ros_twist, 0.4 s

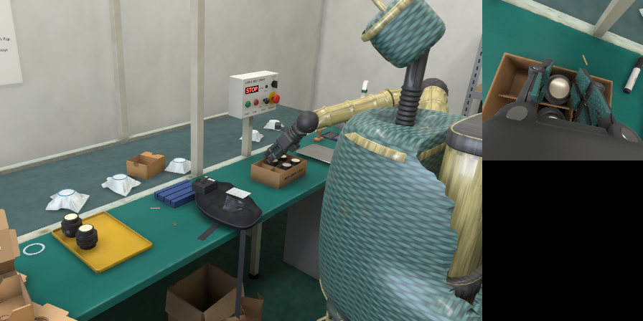R 712 -298 847, 63 9 -77, 14 -99 0, 42. Base. Camera -348 876 1462, 67 -63 -38, -67 -74 4

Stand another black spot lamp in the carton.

twist: {linear: {x: 0.001, y: 0.000, z: -0.002}, angular: {x: 0.00, y: 0.00, z: 0.00}}
gripper: {position: 0.057}
cmd_vel: {linear: {x: 0.000, y: 0.000}, angular: {z: 0.000}}
